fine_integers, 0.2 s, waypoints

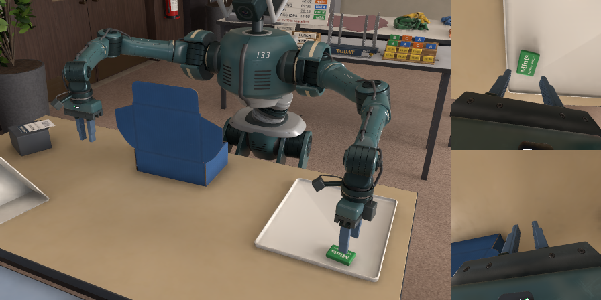R 510 -367 133, 0 -1 -100, 4 -100 1, 26. L 580 466 62, 1 0 -100, -99 15 -1, 59. Base. Camera 1442 574 709, -80 -40 -45, -44 90 -1
50986,-36663,13340,31335,646,16,2579,57953,46648,6209,-20406,23821,-103,5902,0,0,0

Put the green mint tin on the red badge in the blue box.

50990,-36661,13326,31335,646,11,2579,57908,45949,4758,-20412,23790,-98,5902,-7,-14,-2
